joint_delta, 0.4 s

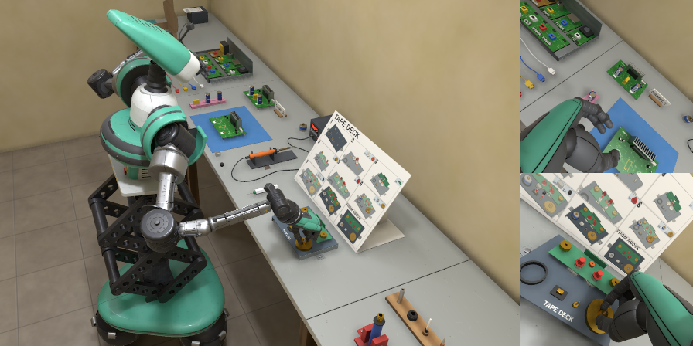R joints 136 128 -121 118 74 -61 -6, 368 -510 44, 0 0 -100, 100 0 0, 2, tips 15 35 124, 16 58 125, 7 45 63, -10 43 56, -22 42 51. L joints 138 127 -101 128 93 -82 81, 368 421 199, 33 -72 -61, -54 -67 51, 33, tips 15 -23 124, 24 -71 125, 6 -71 125, -10 -40 66, -21 -39 60. Torso joints 193. Base. Camera -210 -1427 1096, 34 73 -60, 91 -41 2

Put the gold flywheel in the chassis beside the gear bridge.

R497496521506510483505503t500497500i500503500m500500500r500500500l501500500 L494395410523417624551511t500506500i500495500m500495500r500500499l500500499 B500500500
